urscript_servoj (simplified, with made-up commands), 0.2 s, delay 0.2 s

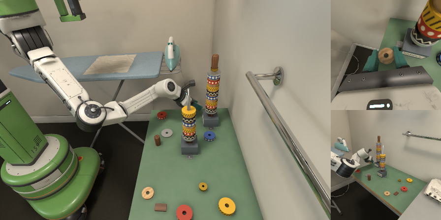R joints 46 53 -100 95 23 -46 -138, 968 98 58, 65 30 -69, 42 -91 0, 43. Torso joints 386. Base. Camera 904 -669 640, -11 78 -62, 99 7 -9
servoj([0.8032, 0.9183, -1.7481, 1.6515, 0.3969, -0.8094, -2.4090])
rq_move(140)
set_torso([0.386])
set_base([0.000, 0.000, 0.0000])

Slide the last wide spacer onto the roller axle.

servoj([0.9120, 1.0425, -1.7006, 1.8727, 0.5041, -0.9751, -2.3791])
rq_move(167)
set_base([0.000, 0.000, 0.0004])
